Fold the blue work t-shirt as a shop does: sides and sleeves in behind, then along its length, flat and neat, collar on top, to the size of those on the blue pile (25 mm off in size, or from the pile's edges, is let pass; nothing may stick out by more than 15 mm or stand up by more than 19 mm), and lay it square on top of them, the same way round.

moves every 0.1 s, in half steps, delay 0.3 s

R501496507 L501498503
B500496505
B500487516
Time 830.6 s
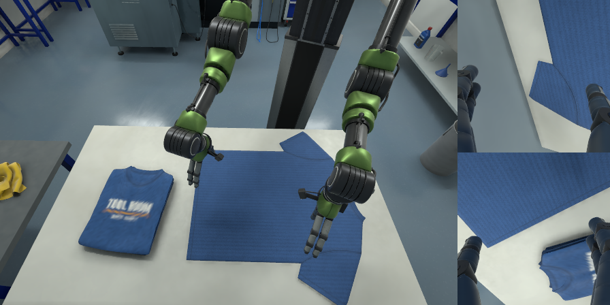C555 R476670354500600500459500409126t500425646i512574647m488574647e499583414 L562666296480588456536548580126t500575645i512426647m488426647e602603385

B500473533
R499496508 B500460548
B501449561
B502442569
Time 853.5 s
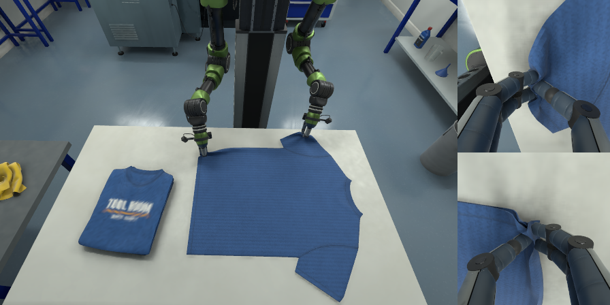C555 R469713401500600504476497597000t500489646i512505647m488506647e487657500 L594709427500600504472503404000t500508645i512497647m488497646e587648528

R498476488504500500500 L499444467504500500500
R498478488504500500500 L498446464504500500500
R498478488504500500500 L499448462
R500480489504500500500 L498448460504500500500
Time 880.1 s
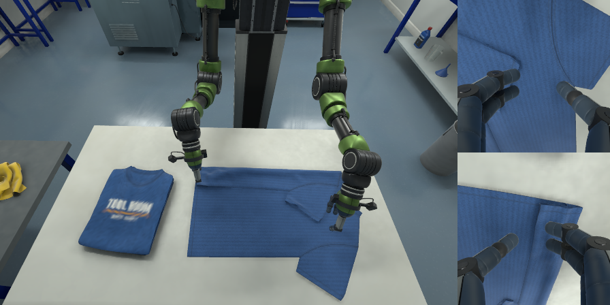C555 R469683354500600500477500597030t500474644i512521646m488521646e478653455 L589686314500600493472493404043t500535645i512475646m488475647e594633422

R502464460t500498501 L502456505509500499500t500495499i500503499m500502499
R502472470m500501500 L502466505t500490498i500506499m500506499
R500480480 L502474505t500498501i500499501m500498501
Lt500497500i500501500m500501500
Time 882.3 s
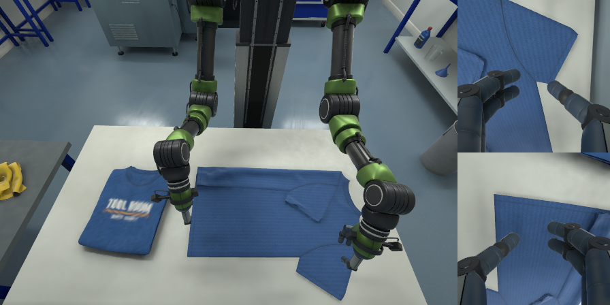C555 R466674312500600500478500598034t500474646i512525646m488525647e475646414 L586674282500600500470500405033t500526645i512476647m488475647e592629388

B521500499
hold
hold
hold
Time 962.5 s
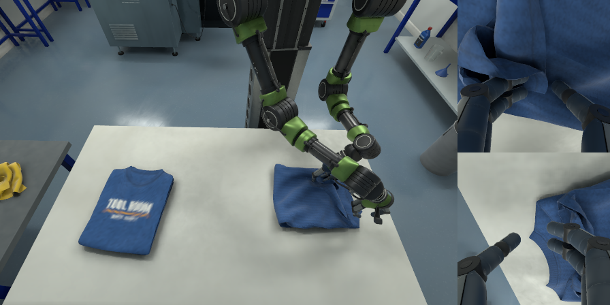C555 R627699322519598496404520520032t500475646i512524646m488524647e546643395 L601713366487599500403487480032t500534648i512485646m488485646e618664456

Lt500510498
hold
hold
hold
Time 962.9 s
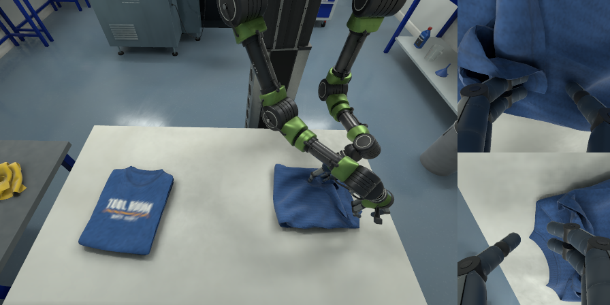C555 R627699322519598496404520520032t500475646i512524646m488524647e546643395 L600713366487599500403487480048t500551647i512485646m488485646e618664456

L499504502501500503500
L499504502500500504500
L499502502501500507500
L501500503502498512500
L503498503502498516500
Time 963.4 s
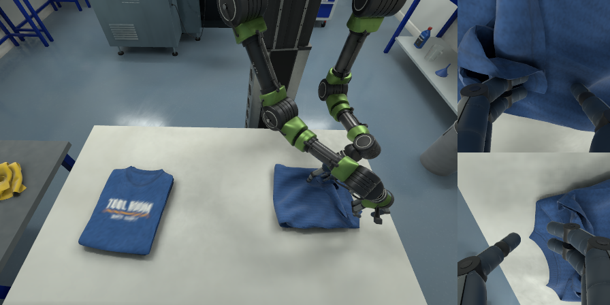C555 R627699322519598496404520520032t500475646i512524646m488524647e546643395 L600713366487599500403487480053t500555646i512485646m488485646e618664456

L506496502502496520500
L508494501501496522500
L510494502501496522500
L513496501502496520500
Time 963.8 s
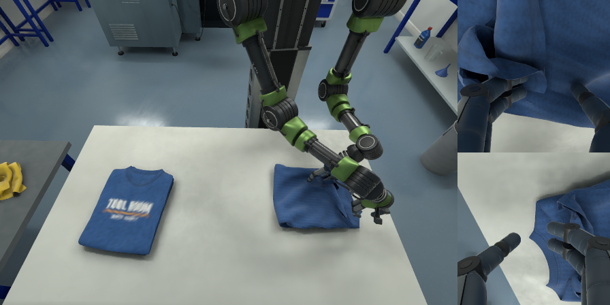C555 R627699322519598496404520520032t500475646i512524646m488524647e546643395 L601712366481598500404481479053t500555646i512485646m488485646e618664455

L516498503501496518500
L520500504502496512500
L524500504501496507500
L531500505503496503500i500497501
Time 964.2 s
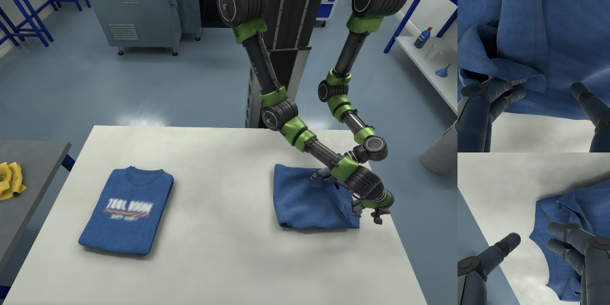C555 R627699322519598496404520520032t500475646i512524646m488524647e545643395 L602711366469595501407470477054t500555646i512485647m488483647e618664455

L534500506501496503500
L539500506502496501500
L539500506502496501500
L539500506502494501500
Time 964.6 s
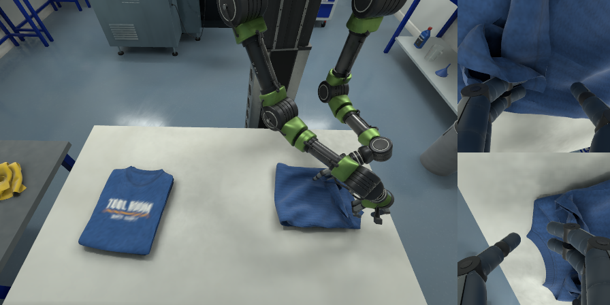C555 R627699322519598496404520520032t500475646i512524646m488524647e545643395 L606711366465594501409467474054t500555646i512485646m488483647e618664454

L538500508502494501500
L536500507
L536500507502494501500
L534502506
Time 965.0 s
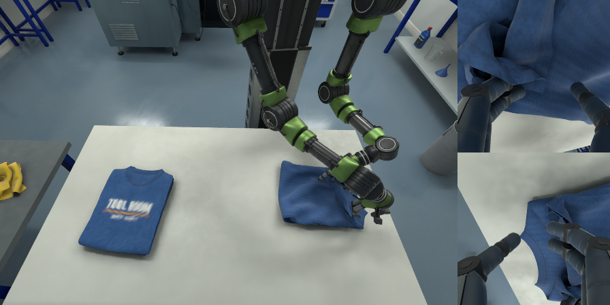C555 R627699322519598496404520520032t500475646i512524646m488524647e545643395 L612711367464593501410466472054t500555646i512485646m488483647e618664453

L534502506501494498500
L534502506501494498500
L534502506501494498500
L534502506500494500500
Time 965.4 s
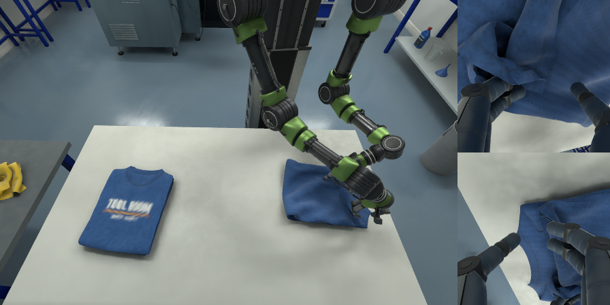C555 R627699322519598496404520520032t500475646i512524646m488524647e545643395 L617711368464593500411465469054t500555646i512485646m488483647e619664453

L534502506500494500500
L534502506500494500500
L535502504
L535502504503494499500
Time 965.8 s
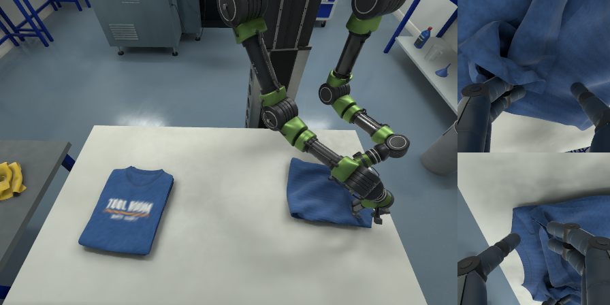C555 R627699322519598496404520520032t500475646i512524646m488524647e545643395 L623711368464593499412466466054t500555646i512486646m488483647e619664452

L537502505
L538502503501494498500
L538504503500494500500
L535504504
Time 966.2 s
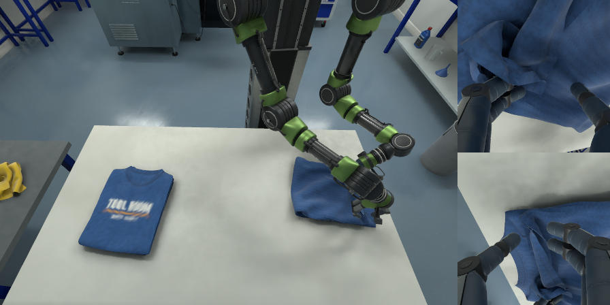C555 R627699322519598496404520520032t500475646i512524646m488524647e545643395 L628711369464593499413466464054t500555646i512486646m488483647e620664451

L533502504500494500500
L530500502
L527496503499496497500
L523486501
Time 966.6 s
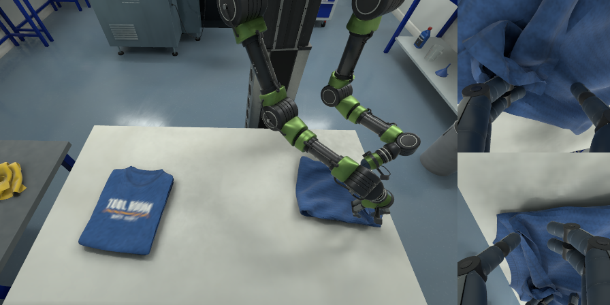C555 R627699322519598496404520520032t500475646i512524646m488524647e545643395 L634712369464593498414466462053t500555646i512487646m488483647e621664449

L521476502497498497500
L513468501498498495500
L507466503496498494500
L501464503497498492500
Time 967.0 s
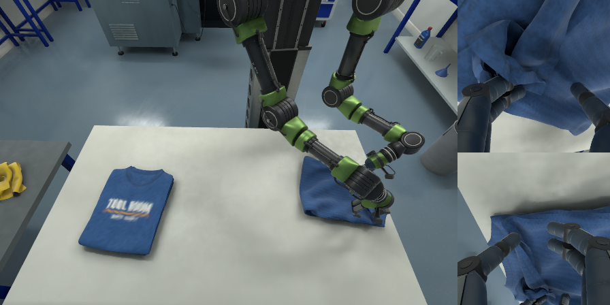C555 R627699322519598496404520520032t500475646i512524646m488524647e545643395 L638711369465593497415466460054t500555646i512486646m488483647e622664449

L499464502497498492500
L497464501497500492500
L497468501496500494500
L497472503496500494500
